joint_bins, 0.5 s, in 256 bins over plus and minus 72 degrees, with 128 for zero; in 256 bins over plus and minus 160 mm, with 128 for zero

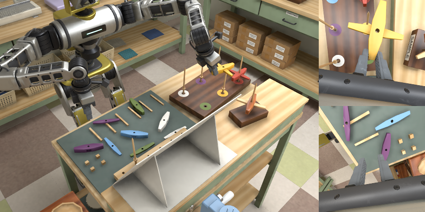R joints 97 55 -89 117 -84 94 -18, 387 -209 155, 0 0 -100, 98 -17 0, 27. L joints 110 36 -107 76 -95 101 117, 543 308 214, 7 42 -90, 99 -15 0, 17. Torso joints 385. Base. Camera 1229 -530 964, -58 46 -67, 62 78 0

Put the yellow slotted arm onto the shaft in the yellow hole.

128 128 128 128 128 128 128 61 125 126 126 102 127 130 125 1 128 128 128 128
